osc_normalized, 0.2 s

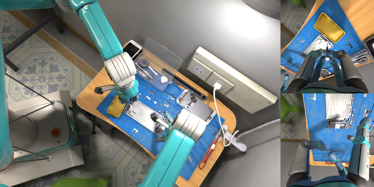R 640 -271 80, 0 0 -100, 99 -14 0, 16, tips 0 -15 111, 93 0 111, 0 14 111, -95 0 110. L 542 -84 93, 10 -6 -99, -63 77 -11, 4, tips 0 8 123, 9 0 123, 0 -9 123, -10 0 124. Base. Camera 474 -329 785, 15 33 -93, 95 -30 5

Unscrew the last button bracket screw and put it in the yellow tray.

[0.000, 0.000, 0.000, 0.000, 0.000, 0.000, 0.75, 0.000, 0.000, 0.000, 0.000, 0.000, 0.000, 0.000, 0.000, 0.000, 0.000, 0.000, 0.000, 0.000, 0.000, 0.012, 0.000, 0.000, 0.000, 1.00, 0.000, 0.000, 0.000, 0.000, 0.000, 0.000, 0.000, 0.000, 0.000, 0.000, 0.000, 0.000, 0.000, 0.000, 0.000]
